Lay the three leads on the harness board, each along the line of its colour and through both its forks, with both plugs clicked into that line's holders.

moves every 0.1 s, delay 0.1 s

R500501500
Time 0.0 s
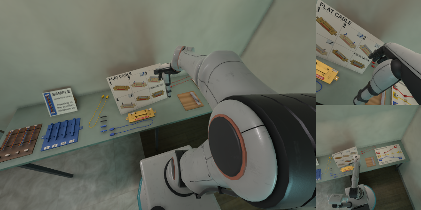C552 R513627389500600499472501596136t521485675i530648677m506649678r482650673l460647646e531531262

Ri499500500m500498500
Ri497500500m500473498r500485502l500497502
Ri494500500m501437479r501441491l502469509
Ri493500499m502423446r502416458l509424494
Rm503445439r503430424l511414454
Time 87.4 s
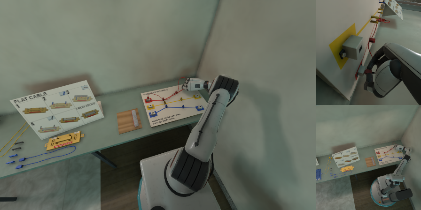C552 R568687456475549584404496473000t519551652i526582657m509564589r486561579l468560571e573592342

R499513497
R499514497499499501500
hold
hold
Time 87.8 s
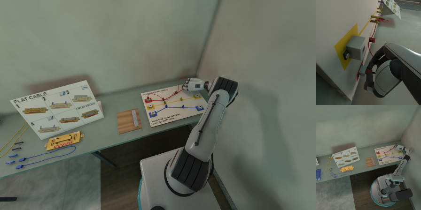C552 R568687456474549583404493473000t519551652i526582657m509564589r486561579l468560571e574594343

R499507498500500500500t506517493i503480489
R500501499t502506498i501493497
R500502499501500500500t499500500i498500500
R501504498t497499499i495502500
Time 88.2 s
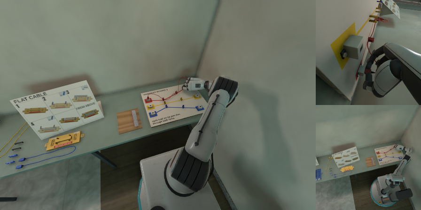C552 R568686456474549583404493474000t522551652i532581657m509564589r486561579l468560571e574593342

R500501499t499498500i499502500
R500500499t500498499i499502499
R501499496t501494501i499506499m500499503r500499502l500499502
R502498492t503493501i498507499m500499508l502496504
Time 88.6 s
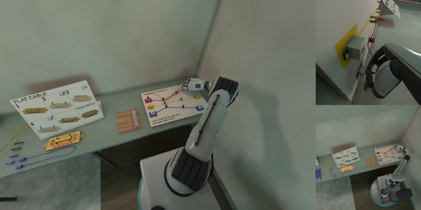C552 R567684457474548584404493474005t519548652i526585657m509564589r486561579l468560571e572590343

R504497486t504496502i499504500m500499508r500497509l501498505
R506494482m500500509r500498506l501498508
R507489478t502501501m500500508r500496506l501499507
R506486477499500500500m500499507r500498505l500500504
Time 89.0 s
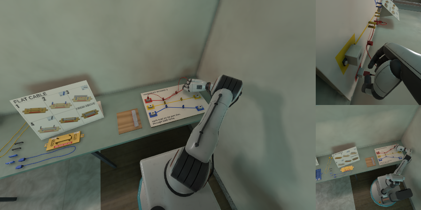C552 R569682452474548584404493474012t523543654i525590657m509563598r486558586l469557577e573586341

R500483484495505502500t501500501m500500503l500500502
R492480494491510504500m500500502r500500503l500500503
R484472499486517506500r500501502l501500502
R480463499483523508500r500501502l501500502
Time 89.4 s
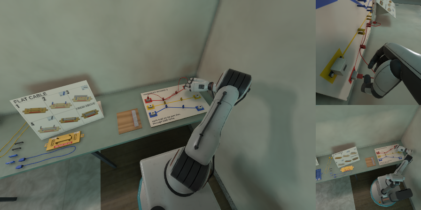C552 R569675445479553582402489483011t524543655i525590657m509562604r486556591l469556583e571574335

R478456497483526508500r500501502l501499501
R477455497484527509500
R476454497487528510500
R475452497489529511500
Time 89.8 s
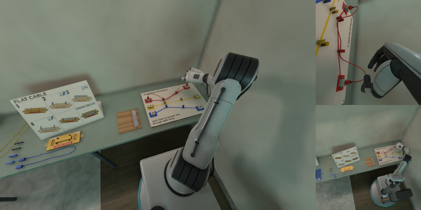C552 R562658444501571570406477525012t524543655i525590657m509562605r486557594l470555585e557552324

R476452497491529512500
R476452497493529513500
R476453497495529515500
R476455497497528516500
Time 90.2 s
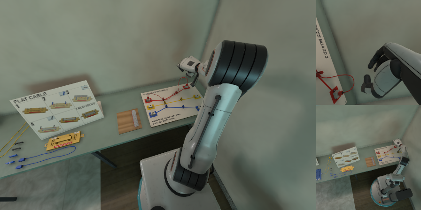C552 R552637442515583554432469566012t524543655i525590657m509562605r486557594l470555585e541537306

R476458497499528517500
R476461496500527517500
R478468496500523516500
R480475496500518514500
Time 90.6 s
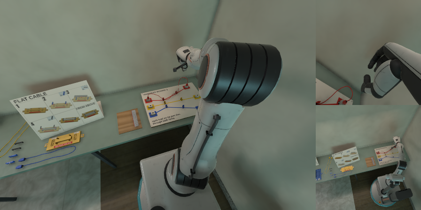C552 R542619440514588545476459588012t524543655i525590657m509562605r486557594l470555585e532531291

R482480497500516513500
R478478496501519516500
R473476495502523519500
R468477494502524521500
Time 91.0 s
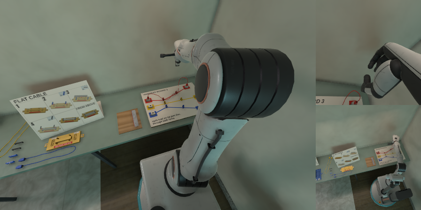C552 R532608438505591542513458590012t524543655i525590657m509562605r486557594l470555585e529530284

R465483493500524522500
R460490493499524522500
R455496492498524522500
R454502492497524521500
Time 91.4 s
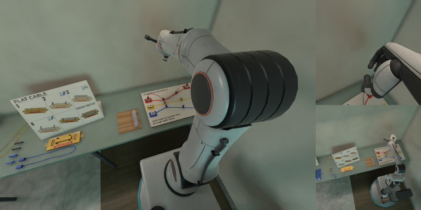C552 R515603433489589545562471573012t524543655i525590657m509562605r486557594l470555585e528532281

R453506492497525521500
R454510492497526520500
R458514492496526518500
R465520494495525515500
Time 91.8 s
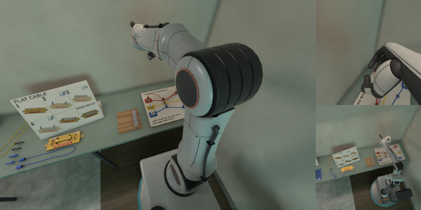C552 R496601432481585549589494545012t524543655i525590657m509562605r486557594l470555585e521531289

R471525496495524512500
R480524498496519509500
R486519499497514506500
R494511500498508503500
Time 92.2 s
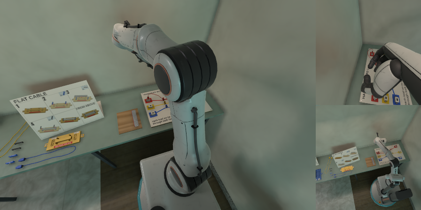C552 R483609429484585551599513510012t524543655i525590657m509562605r486557594l470555585e512535300

hold
R501501500
hold
hold
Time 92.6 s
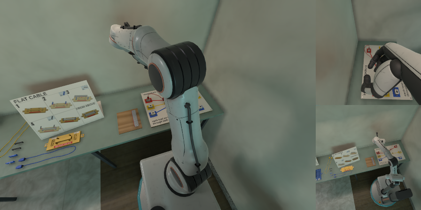C552 R481612429485585551599516503012t524543655i525590657m509562605r486557594l470555585e509537304

hold
hold
R501501500
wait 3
B500502500
B500508500
B500515500
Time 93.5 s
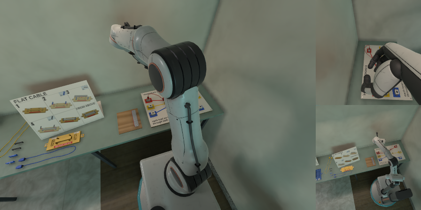C552 R481612429485585550599516503012t524543655i525590657m509562605r486557594l470555585e509537304

B500521500
B499527500
B499533500
B499539500
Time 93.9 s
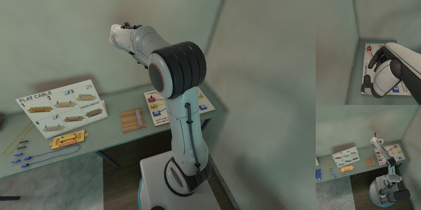C552 R479613428485585550599516504012t524543655i525590657m509562605r486557594l470555585e507538303

B500544500
B499550500
B499554501
B499558501
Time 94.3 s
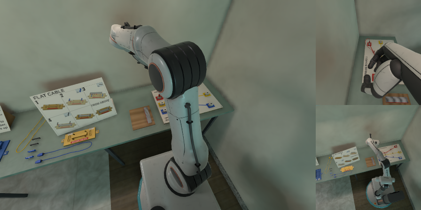C552 R477614424484585550599516504012t524543655i525590657m509562605r486557594l470555585e506539298

B499562500
B499565500
B499566500
R501501500 B499569500
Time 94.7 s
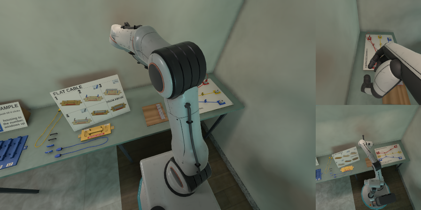C551 R480612431485585550599516504012t524543655i525590657m509562605r486557594l470555585e509537306

B499571500
B499573500
B499573500
B499572501
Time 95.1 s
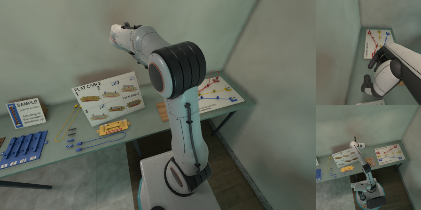C551 R472614425485585550599516504012t524543655i525590657m509562605r486557594l470555585e497539299

B499571501
B499570500
B499566500
B499564500
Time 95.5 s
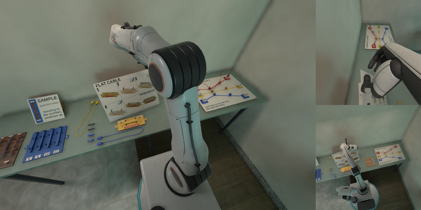C552 R475613425485585550599515504012t524543655i525590657m509562605r486557594l470555585e501538299

B499562500
B499557500
B499552501
B499549501
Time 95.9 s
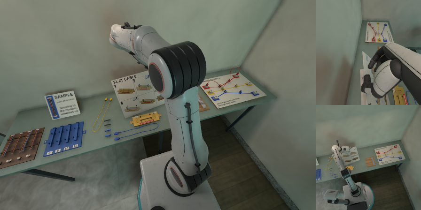C552 R476615430485585550599515504012t524543655i525590657m509562605r486557594l470555585e503540304

B500543500
B500538500
B500533500
B499527500
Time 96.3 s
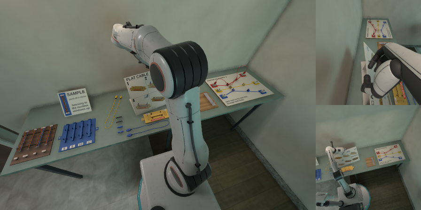C551 R481614428485585550599515503012t524543655i525590657m509562605r486557594l470555585e510539302

B500520500
B500514500
B500508500
hold
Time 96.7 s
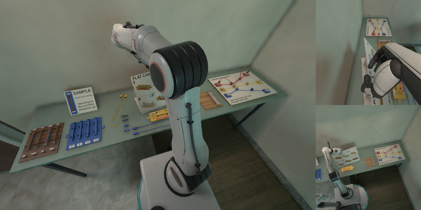C552 R482614429485585550599515503012t524543655i525590657m509562605r486557594l470555585e511539303

hold
hold
hold
R496496510502500501500
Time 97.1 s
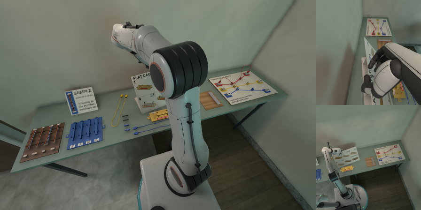C552 R483611429485585550599515503012t524543655i525590657m509562605r486557594l470555585e512536303

R488492521503500502500
R471491522503498502500
R455491516504495502500
R446494503504492502500
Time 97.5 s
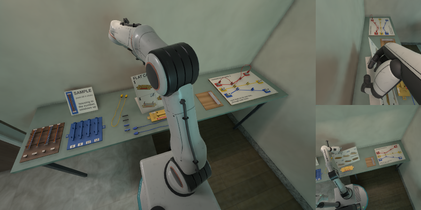C552 R476608436483583553598517505012t524543655i525590657m509562605r486557594l470555585e508539309

R443497492503491502500
R441499485502490502500
R443503482500490501500
R446513480499491500500
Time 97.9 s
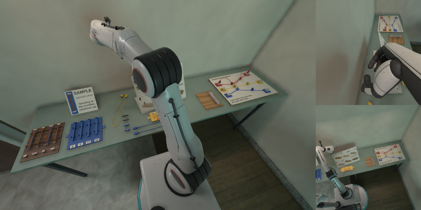C552 R447607434474581552596519519012t524543655i525590657m509562605r486557594l470555585e498544310

R450524479498491498500
R460538480496492497500
R471548481494494495500
R484556483493496494500
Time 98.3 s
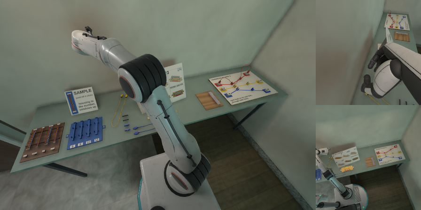C552 R428616426472584547594516528012t524543655i525590657m509562605r486557594l470555585e491548311

R494559485493497493500
R501561487492498493500
R504559489493498493500
R505559489493499493500
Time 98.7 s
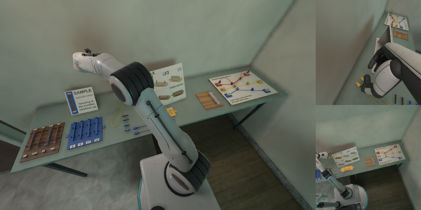C552 R424643419480591536595509531012t524543655i525590657m509562605r486557594l470555585e483556314

R505559489493499493500
R505556490494499494500
R504548492496499495500
R504538494497500497500
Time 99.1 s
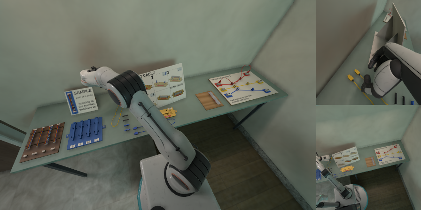C552 R426669414489596526595502532012t524543655i525590657m509562605r486557594l470555585e476566319

R503528497
R502513499
hold
R501499499
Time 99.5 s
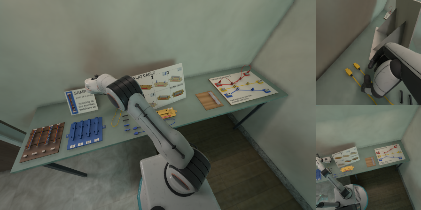C552 R427681413492597524595500532012t524543655i525590657m509562605r486557594l470555585e473572322

hold
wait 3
R502499499
hold
hold
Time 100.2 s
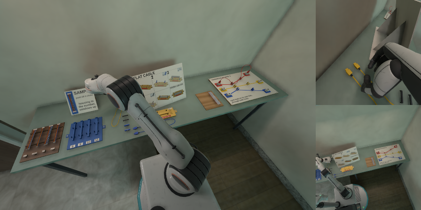C552 R427681413492597524595500532012t524543655i525590657m509562605r486557594l470555585e473572322

hold
R504510508500503500500
R506520517500506500500
R508524521500508500500
R507519519501507501500
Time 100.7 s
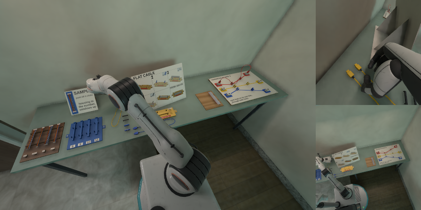C552 R428685416493597524596500528012t524543655i525590657m509562605r486557594l470555585e472578325

R505515511500504501500
R503511503
hold
R501501499
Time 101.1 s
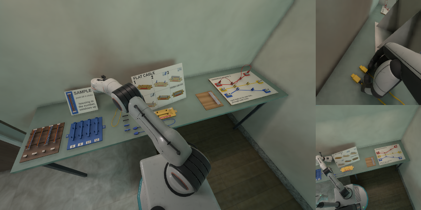C552 R430692422495597524598500521012t524543655i525590657m509562605r486557594l470555585e471588329

hold
hold
R502501499
R502502499
R501503499
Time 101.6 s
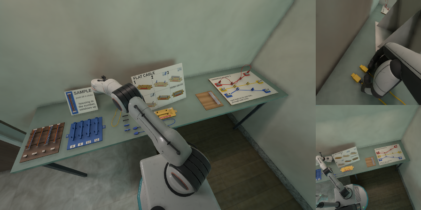C552 R430693422494597524598500521012t524543655i525590657m509562605r486557594l470555585e471587329

R501504499
R501504499
R502500499
hold
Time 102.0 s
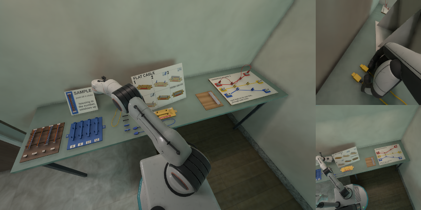C552 R430694422494597524598500521011t524543655i525590657m509562605r486557594l470555585e470588330

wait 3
Ri499499500
hold
R501501499
R501503499
R501505499t501500500
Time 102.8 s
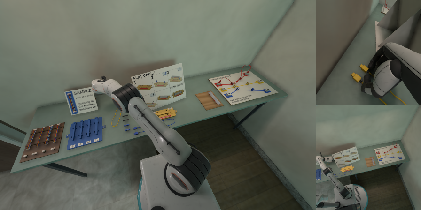C552 R430694422494597524598500521011t524544655i525590656m509562605r486557594l470555585e471588330

R501500499
hold
hold
hold
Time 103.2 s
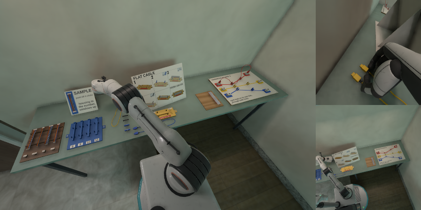C552 R430694422494597524598500521011t525544655i525589657m509562605r486557594l470555585e471588330

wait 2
Rt500505500i501495500
hold
Ri501495500
Rt499503500i500495500
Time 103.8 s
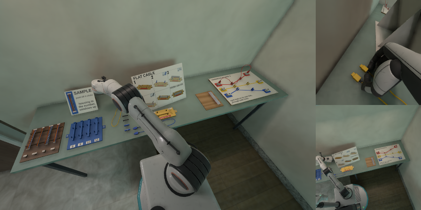C552 R430694422494597524598500521005t525548655i526585657m509562605r486557594l470555585e471588330

Ri500495500
Rt499503500i500495500
Rt500503500i501495500
Rt500504500i500495500
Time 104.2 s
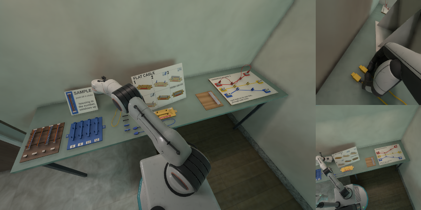C552 R430694422494597524598500521000t524550655i526580657m509562605r486557594l470555585e471588330

R502500500t501503498i501496498r500500499l500500499
Rt501508496i501492495m500500496r500500496l500501497
Rt501511495i502489494l501501496
Rt501508497i501492497m500500495r500500496l501501496
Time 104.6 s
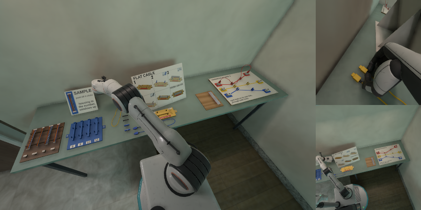C552 R430694422494597524598500521000t524550655i526579657m509562603r486557591l470556583e471588330

Rt501507497i501494497m500500495r500500496l501501496
Rr500500496
Rm500500496r500501496l500501497
Rm500500496r500501496l500501497
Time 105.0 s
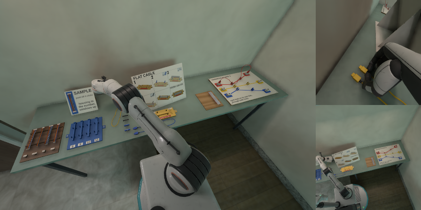C552 R430694422494597524598500521000t524550655i526579657m509562597r486557586l470557578e471588330

hold
R502497499m500500496r499501496l500501497
R502490499501500500500m500500496l500501497
R501480500502500501500
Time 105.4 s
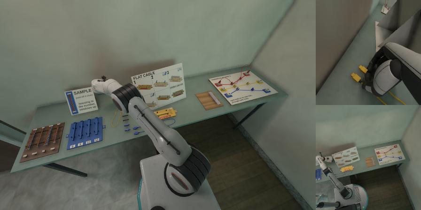C552 R430693422494597524598500521000t524550655i526579657m509562592r486558582l469558574e471588330

R501470499502500502500m500501498r500502498l500501498
R501458499503498503500
R500446500506495503500m500501499r500502499
R498438501508493504500t501508497i501493497r499502499
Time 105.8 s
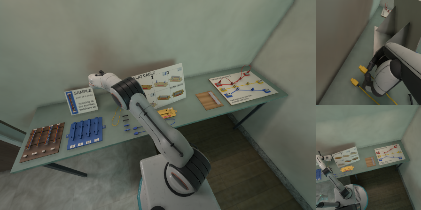C552 R429674422489595530597503525000t524550655i526579657m509563589r486560580l469560572e475573324

R498436501509492505500t501509496i502492496
R499437501509492506500t501510495i502490495
R498437500509492507500t501511495i502489494
R498436500510493507500t502512494i502488493
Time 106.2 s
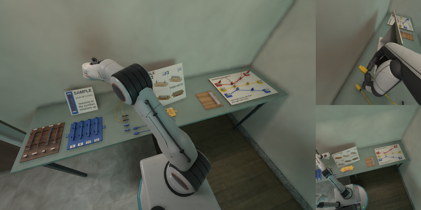C552 R427649424478589539593507536000t524550655i526579657m509564589r485561579l469560572e483558317

R499436500511493507500t502513494
R499437501511493507500t502510496i502491495
R500437501511493508500t501511495i502490495
R500437501511493508500t501510495
